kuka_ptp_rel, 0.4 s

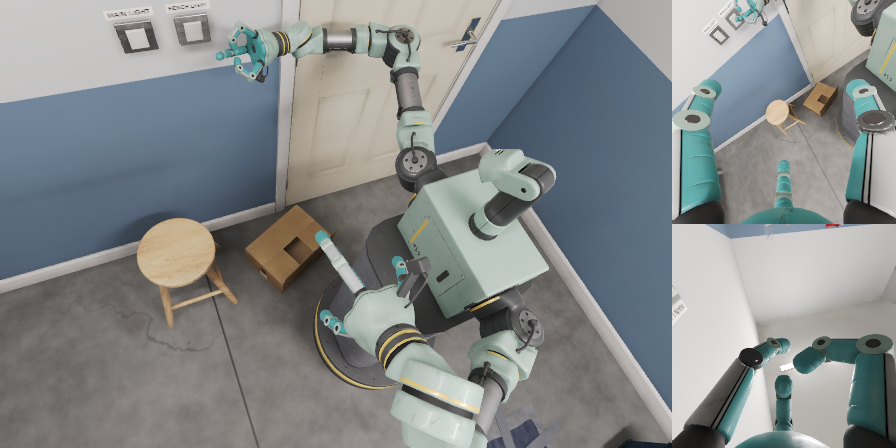R joints 63 115 -69 96 24 40 2, 417 -612 1253, 95 25 16, -30 77 57, 9, tips 0 0 147, 16 10 108, -17 9 108. L joints 107 25 -37 87 -96 117 -138, 388 29 1383, -7 -79 -60, -99 11 -3, 142, tips 0 82 147, 71 -41 147, -71 -41 147. Torso joints 341. Camera 563 161 1931, -30 -35 -89, -91 39 15

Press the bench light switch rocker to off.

R: PTP_REL {A1 -6.34, A2 4.40, A3 7.95, A4 10.45, A5 10.71, A6 -32.93, A7 10.88}
R: GRIP(9.7)
L: PTP_REL {A1 0.01, A2 -0.06, A3 -0.05, A4 -0.06, A5 -0.03, A6 -0.02, A7 -0.02}
